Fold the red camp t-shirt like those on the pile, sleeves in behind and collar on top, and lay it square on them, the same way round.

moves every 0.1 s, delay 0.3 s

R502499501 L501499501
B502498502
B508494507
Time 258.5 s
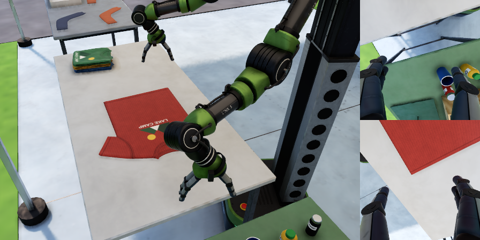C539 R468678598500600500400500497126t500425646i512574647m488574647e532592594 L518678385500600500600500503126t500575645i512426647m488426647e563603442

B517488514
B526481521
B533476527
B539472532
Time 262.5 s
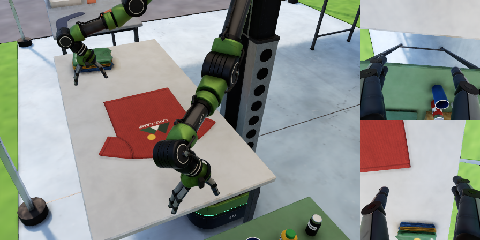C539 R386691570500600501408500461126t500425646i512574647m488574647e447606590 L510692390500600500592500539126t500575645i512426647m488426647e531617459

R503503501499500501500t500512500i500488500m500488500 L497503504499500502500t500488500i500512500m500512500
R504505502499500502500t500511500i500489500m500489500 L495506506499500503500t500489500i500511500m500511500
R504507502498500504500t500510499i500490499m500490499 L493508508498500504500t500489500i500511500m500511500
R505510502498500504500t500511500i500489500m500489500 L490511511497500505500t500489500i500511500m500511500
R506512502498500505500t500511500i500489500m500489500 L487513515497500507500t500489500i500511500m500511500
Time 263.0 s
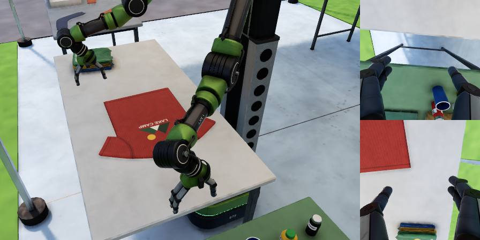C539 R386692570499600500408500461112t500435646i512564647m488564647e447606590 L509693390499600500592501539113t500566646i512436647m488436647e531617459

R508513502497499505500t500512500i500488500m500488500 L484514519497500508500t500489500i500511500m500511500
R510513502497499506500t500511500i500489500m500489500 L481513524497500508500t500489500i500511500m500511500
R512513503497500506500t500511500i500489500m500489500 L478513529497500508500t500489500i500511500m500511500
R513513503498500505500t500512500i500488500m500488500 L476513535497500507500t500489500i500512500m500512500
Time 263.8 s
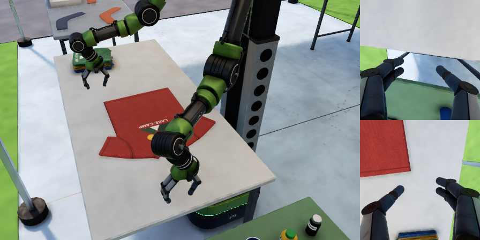C539 R392701571487599495409486461060t500461646i512538647m488538647e461619594 L495703406483598492590519539062t500540646i512461647m488461647e534627475

R516510502500500502500t500499500i500499500m500499500 L473509546500500503500t500492498i500507499m500507499
R516509502 L474509546t500481495i500515497m500515497
R516510502i500503501m500503501 L476509545500500501500t500501500i500501500m500501500
R515509502t500497501 L478508544t500506502
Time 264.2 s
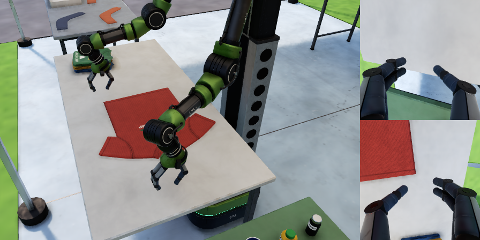C539 R397705571484599493410483461044t500470644i512531646m488531646e468624596 L485706422479597490589524538052t500535645i512465647m488465647e536631486

R515509502500500499500 L479508544501500499500
R515508501 L480507543t500504501
R515508502500500498500 L480507543502500498500t500501500
R515508502501500498500 L480507543502500497500i500499500m500499500
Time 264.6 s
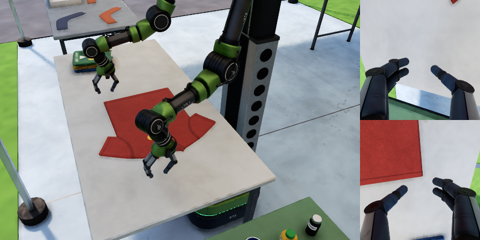C539 R402709571484598494410483461051t500465645i512534647m488534647e472626597 L477709435478597490589524538047t500533645i512468646m488468646e536632491

R515507502501500497500 L480507543502500496500
R515508501501500497500 L481506541502500496500
R514507501501500497500 L483506537502500496500
R513507501502500497500 L486506533502500496500
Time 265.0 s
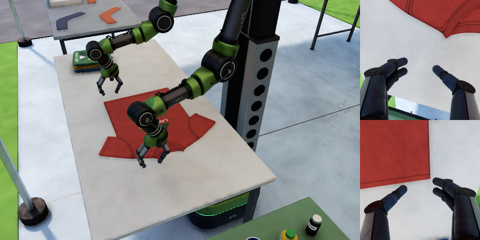C539 R408712572487599494409486461052t500465646i512534647m488534647e476628598 L469712453482598492590520539051t500535646i512466647m488466647e533633496

R511507501502500496500 L488506529503500496500
R509507501502500496500 L490507524503500495500
R507507501501500496500 L491507520503500495500
R507507501501500497500 L493507517503501495500
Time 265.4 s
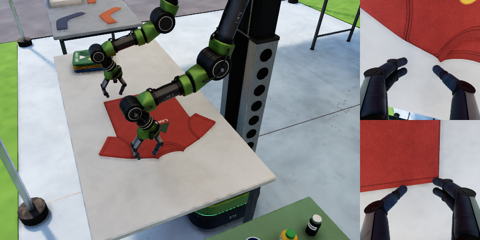C539 R412715572491600496409490461052t500465646i512534647m488534647e477628598 L463715465488599494591514539051t500535646i512466646m488466646e529632497

R506506501501500497500 L494506515502500496500
R505505500501500497500 L496505513502500496500
R504505500501500497500 L497504510502500497500
R503504500501500498500 L498504507502500497500
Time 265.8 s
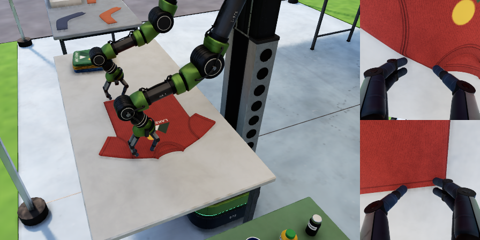C539 R414717573495600498408494460052t500465646i512534647m488534647e475628597 L460717471493600497592508539051t500535646i512466646m488466646e523630497

R503503500501500498500 L498503504501500497500
R502502501501500498500 L499503503501500497500
R502502500
L500501502501500499500
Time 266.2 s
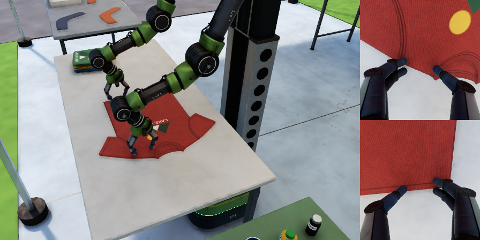C539 R415719573498600499408498460052t500465646i512534647m488534647e473626596 L459719474497600499592503540051t500535646i512466646m488466646e519628496

hold
hold
hold
R501499501
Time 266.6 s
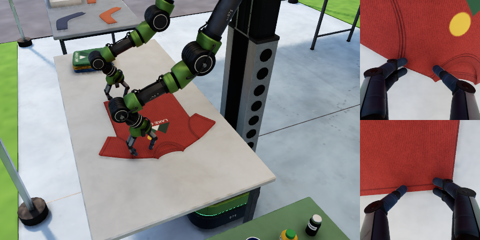C539 R415720572500600500408500460052t500465646i512534647m488534647e471625595 L458720475500600500592500540051t500535646i512466646m488466646e515626495

hold
R501499501
R502499501 L502499500
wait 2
R501498501
L501499501
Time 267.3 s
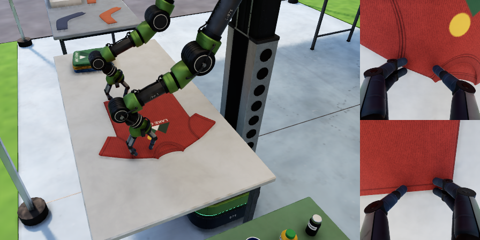C539 R416720573500600500408500460052t500465646i512534647m488534647e471625595 L458720475500600500592500540051t500535646i512466646m488466646e515626495

hold
R501501500 L500500501
R501504500 L500504502
R502506500500500499500 L500506503
R502508501 L500508503
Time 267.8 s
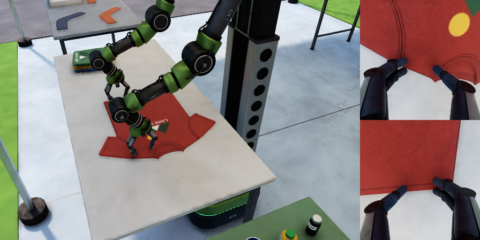C539 R416720573500600500408500460052t500465646i512534647m488534647e472626595 L459720475500600500592500540051t500535646i512466646m488466646e515626495

R502507501 L500507503
R501505501 L500505502
R501503501 L501503501
L501502501
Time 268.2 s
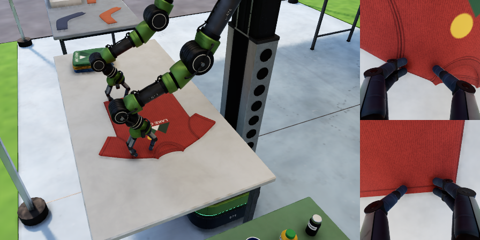C539 R416723573501600500408501460052t500465646i512534647m488534647e470624595 L458723476500600500592500540051t500535646i512466646m488466646e514625495

R502502501 L501502501
hold
hold
hold
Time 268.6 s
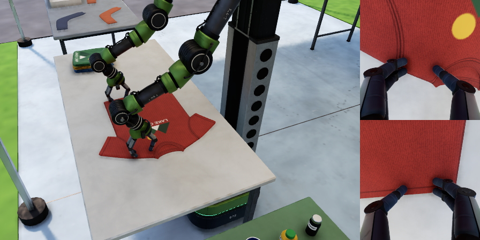C539 R416723573500600500408500460052t500465646i512534647m488533646e469624594 L458724476499600500592501540051t500535646i512466646m488466646e512624495

Li500499501
Ri500501500m500502501 Lm500499501
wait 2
L501501501i500498501
Rt500501500 Lm500498501
R502501501
hold
Ri500502501m500502501 Lm500498500
Li500498501
Rm500502501
Ri500501500 Li500497501m500498500
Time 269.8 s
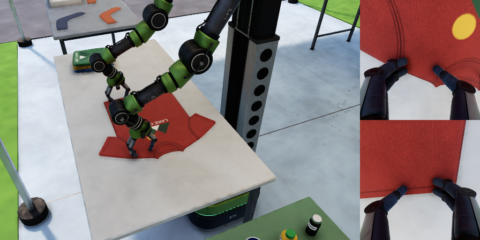C539 R416723573500600500408500460052t500465646i512534647m488534647e469624594 L458724476499600500592501540052t500535646i512467647m488466647e512624495

Rt500505500i500495500m500495500 Lt500495500i500505500m500505500
R502502501500500500500 L502501500500500500500
R502502501500500501500t500505500i500495500m500495500 Lt500495500i500505500
Rt500505500i500494500m500495500 Lt500495500i500505500m500505500
Rt500505500m500495500 L502501501500500500500t500495500i500505500m500505500
Rt500505500i500494500m500495500 L502502501t500495500i500505500m500505500
Rt500505500i500494500m500495500 Lt500495500i500505500m500505500
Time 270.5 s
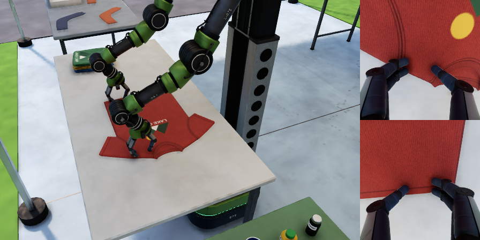C539 R416723573499600500408499460045t500469646i512531647m488530647e469624595 L458724476499600500592501540044t500531646i512470647m488470647e513624495

Rt500505500m500495500 Lt500495500i500505500m500505500
Rt500505500i500495500m500495500 Lt500495500i500505500m500505500
Rt500505500i500495500m500495500 Lt500495500i500505500m500505500
Rt500505500i500495500m500496500 Lt500495500i500504500m500505500
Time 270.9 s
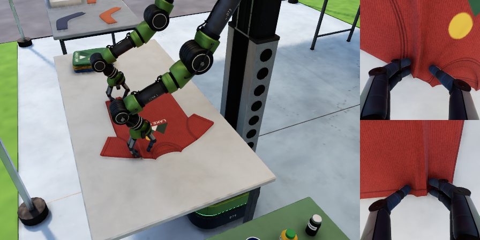C539 R416723573499600500408499460033t500474645i512524647m488525646e470624595 L458724476498600500592502540033t500526646i512475646m488475647e513624495

Rt500505500i500495500m500496500 Lt500495500i500504500m500505500
Rt500505500i500495500m500496500 L502501501t500495500i500504500m500504500
Rt500504500i500495500m500496500 Lt500495500i500504500m500504500
Rt500504500i500495500m500496500 Lt500495500i500504500m500504500
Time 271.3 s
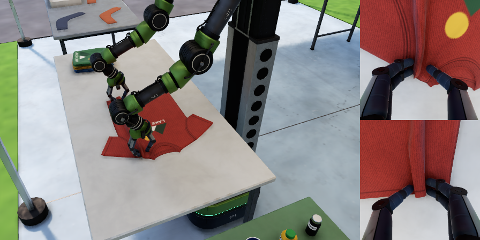C539 R416723573499600500408499460024t500479645i512520647m488520646e470624595 L458724476499600500592501540024t500521646i512479646m488480646e513624495

Rt500504500i500495500m500496500 L502502500t500495500i500504500m500504500
Rt500504500i500495500 Lt500495500m500504500
Rt500504500i500495500m500496500 Lt500495500i500503501m500504501
Rt500504500i500495500 Lt500495500i500503501m500504501
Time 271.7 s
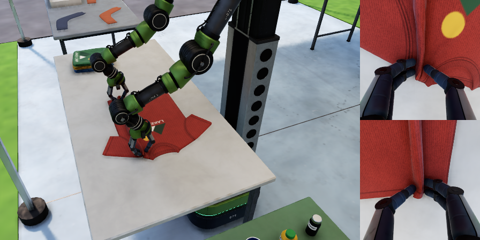C539 R416723573499600500408499460014t500484645i512515647m488516646e470624595 L458724476499600500592501540014t500515645i512484646m488485646e513625495

Rt500504501i500495500m500497501 Lt500495500i500504500m500504500
Rt500504501i500495500m500497501 L502502501t500495500i500505500m500505500
Rt500504500i500495500m500496500 Lt500494500i500505500m500506500
Rt500501500i500494500m500495500 Lt500499499i500505500
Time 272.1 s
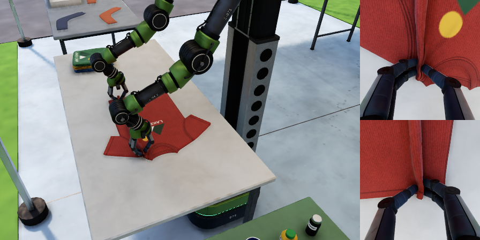C539 R416723573499600500408499460004t500489645i512509647m488511646e470624595 L458724476499600500592502540004t500510646i512487647m488489647e513624495

Rt500500499i500493499m500494500 L503502501i500506499m500501499
Ri500498499 Li500507499m500501499
Rm500494499 L503502501i500507499
Rm500493499 Lt500493497i500505498m500505498
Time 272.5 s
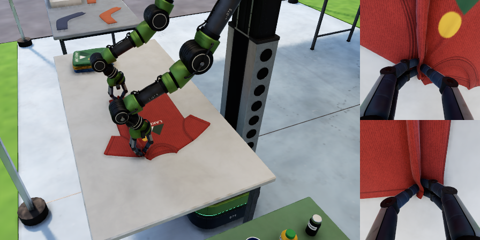C539 R416723573499600500408499460001t500490646i512507648m488509647e470624595 L458723476498600500592502540002t500509647i512489647m488490648e513624495

Rt500507497i500493497m500494497 Lt500482491i500513494m500514494
Rt500519491i500484493m500486493 Lt500472483i500520488m500522488
Rt500529483i500476487m500479487 Lt500469480i500524487m500525487
R502502501t500530481i500475486m500477486 Li500523487
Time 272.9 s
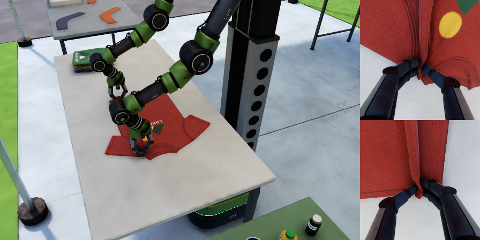C539 R416723573499600500408499460001t500488646i512507647m488505647e470624595 L458724476498600500592502540002t500511646i512493647m488490647e513625495

Lm500523488
hold
hold
R502500501 L502500500499500500500
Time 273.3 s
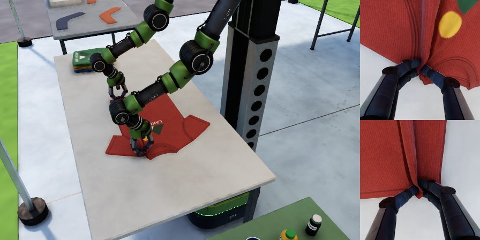C539 R416723573499600500408499460000t500490645i512504646m488504646e470624595 L458724476499600500592501540000t500508645i512493646m488493646e513625495

R502499501499500501500 L502498500499500501500
R502498501499500502500 L502496501499500502500
R502496501499500503500 L502494501499500503500t500471482
R502493501499500503500 L501492500498500503500
R501491501498500504500 L502491500498500504500
R501489501498500505500 L501489500498501504500
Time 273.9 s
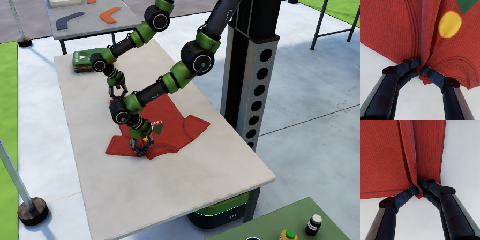C539 R416723573498600499408498460000t500490645i512504646m488504646e471625595 L458723476498600499592502540000t500508645i512493646m488493646e515626496

R501487500497500506500 L501487501498501505500
R501484500497500507500 L500483500497500507500
R501481501496500509500 L501480501496500509500
R502476502495501511500 L501475501495500511500
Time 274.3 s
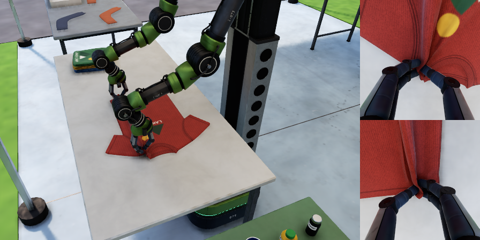C539 R416720573493600497408493461000t500490644i512504646m488504646e477628598 L458720476493600497592507540000t500508645i512493646m488493646e520629498

R503472503494501513500t500528483 L500472501494501513500
R503468504494501515500 L498468501494502515500
R503466504494501517500 L497466501493502516500
R502465504493502518500 L495465501493502517500
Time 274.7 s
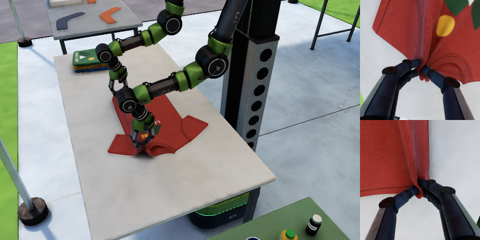C539 R416713573481598491410479462000t500491644i512504646m488504646e490634603 L457712476482598492590520539000t500508645i512493646m488493646e533634503

R502465505493503518500 L494465501493502517500
R502466505493503518500 L494465502494503517500
R503466505494503517500 L493466502494503517500
R503467505494503516500 L492467502494504515500
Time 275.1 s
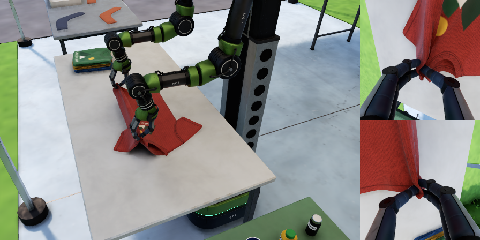C539 R416702574464592485415461465000t500491644i512504646m488504646e501636608 L456702476465593485586538535000t500508645i512493646m488493646e542636506

R504467506495504516500 L490467502495504514500
R505467506495505515500 L488467501496505513500
R506466507496505514500 L487466501496505512500
R507466507496506513500 L485466501497506510500
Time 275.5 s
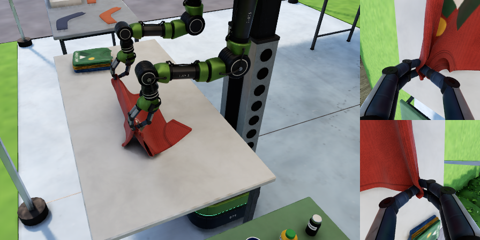C539 R416690576445581480424442472000t500491644i512504646m488504646e514637613 L453689477447582480577557528000t500508645i512493646m488493646e551637509

R507467508497506512500 L484466502497506509500
R507467508497507511500 L481466502498507508500
R507467509497507510500 L480467502498507508500
R507467509498507510500 L478467503499507507500
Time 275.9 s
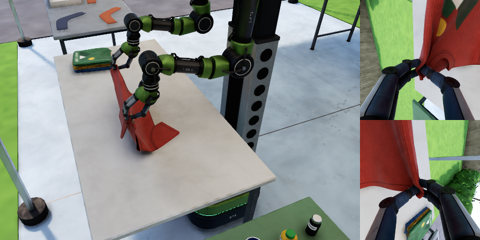C539 R418677578431570480433428480000t500491644i512504646m488504646e524636617 L447677477434573480570568520000t500508644i512493646m488493646e553637510

R507468509498507509500 L477468503499508506500
R505469508499508509500 L476468503499508506500
R504470508499509509500 L475469503499509505500
R502472507499509509500 L474471504499509505500
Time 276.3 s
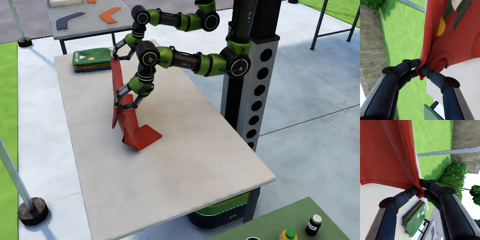C539 R420666581421560484442420488000t500491644i512504646m488504646e532635620 L440665478426566485565575513000t500508644i512493646m488493646e550637509

R501473507499509508500 L472472505500509505500
R498474508500509508500 L469473506500509505500
R497475508500510508500 L465474507500510505500
R495476509500510508500 L461475509500510505500
